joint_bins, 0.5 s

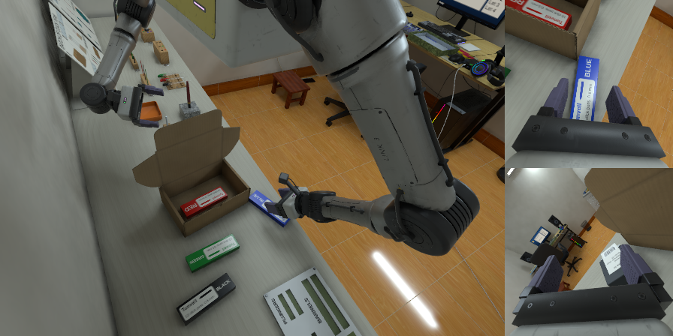R joints -9 45 -42 99 107 -100 94, 98 -220 993, -82 57 -9, 52 65 -56, 94. L joints -25 46 -80 86 51 22 122, -104 175 827, 19 -73 -66, -97 -24 0, 63. Torso joints 605. Base. Camera 318 484 1539, -46 -48 -75, -80 58 12

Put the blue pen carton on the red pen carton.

128 128 128 128 128 128 128 255 143 108 115 97 121 136 146 170 128 128 128 128
